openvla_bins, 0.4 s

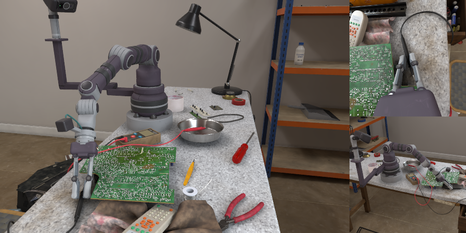R -196 155 561, 6 92 -38, -100 3 -9, 10. Camera 1112, 0 -95 -32

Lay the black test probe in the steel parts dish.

128 128 128 128 128 128 45
